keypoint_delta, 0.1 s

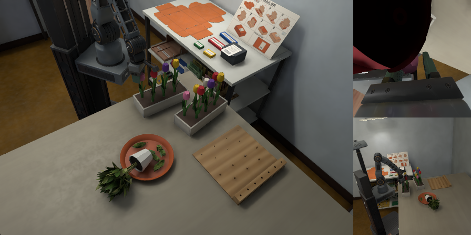R -147 851 964, 0 100 0, -29 0 -96, 47. Base. Camera 1058, 4 77 64, 100 -5 0

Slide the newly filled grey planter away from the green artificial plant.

R500490500 B500500500
